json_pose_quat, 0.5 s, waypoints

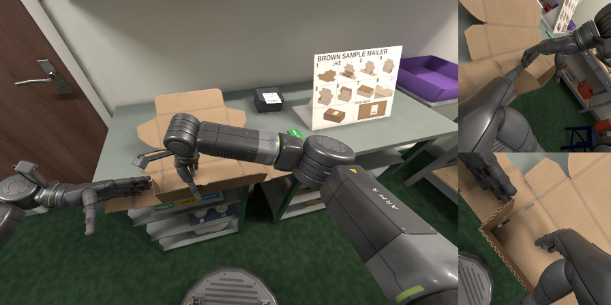R 371 140 882, -34 -24 -91, 74 53 -42, 96, tips 15 -14 122, 21 104 125, 4 108 125, -13 107 121, -28 104 102. L 269 288 927, -49 -84 -24, -86 43 28, 96, tips 17 30 115, 26 -148 92, 5 -154 102, -18 -147 95, -38 -123 85. Base. Head 3 45. Camera 97 5 1357, 66 4 -75, 6 -100 0
{"right": {"position": [0.371, 0.140, 0.882], "rotation": [0.098, -0.448, -0.868, 0.191], "gripper": 0.096, "thumb": [0.015, -0.014, 0.122], "index": [0.021, 0.104, 0.125], "middle": [0.004, 0.108, 0.125], "ring": [-0.013, 0.107, 0.121], "little": [-0.028, 0.104, 0.102]}, "left": {"position": [0.269, 0.288, 0.927], "rotation": [0.574, 0.486, -0.619, 0.226], "gripper": 0.096, "thumb": [0.017, 0.030, 0.115], "index": [0.026, -0.148, 0.092], "middle": [0.005, -0.154, 0.102], "ring": [-0.018, -0.147, 0.095], "little": [-0.038, -0.123, 0.085]}, "base": [0.000, 0.000, 0.000], "head": [0.055, 0.790]}

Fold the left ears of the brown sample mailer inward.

{"right": {"position": [0.372, 0.139, 0.870], "rotation": [0.108, -0.445, -0.864, 0.207], "thumb": [0.015, -0.010, 0.123], "index": [0.021, 0.106, 0.125], "middle": [0.006, 0.128, 0.119], "ring": [-0.013, 0.107, 0.122], "little": [-0.028, 0.105, 0.102]}, "left": {"position": [0.292, 0.347, 0.931], "rotation": [0.604, 0.493, -0.577, 0.245], "thumb": [0.016, 0.031, 0.113], "index": [0.027, -0.146, 0.093], "middle": [0.005, -0.157, 0.098]}}
